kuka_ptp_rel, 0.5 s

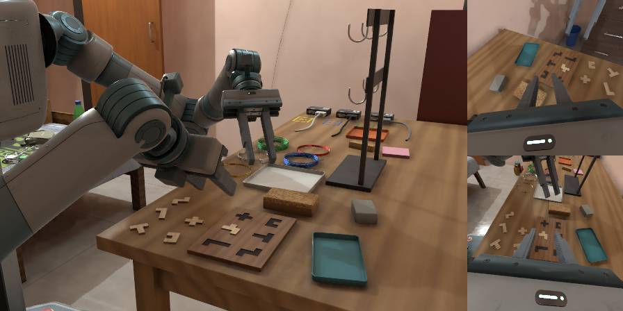R joints 51 29 -36 101 -92 81 -34, 627 -39 127, 5 78 -63, 100 -7 0, 48. L joints 41 38 -25 113 -108 79 -12, 649 152 120, 40 -64 -65, -85 -53 -1, 34. Torso joints 609. Camera 908 -668 404, -35 88 -31, 93 37 0

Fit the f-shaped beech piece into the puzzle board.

END
